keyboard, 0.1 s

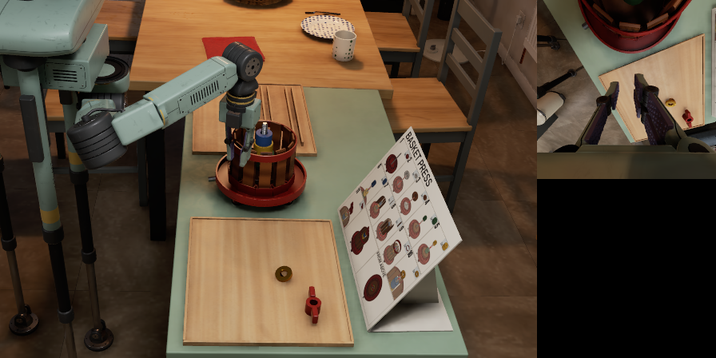R -7 981 1436, 0 100 0, 94 0 -33, 24. Base. Camera 1187, 4 59 81, 100 -7 0

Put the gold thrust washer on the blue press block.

B 2 -10 -0.4
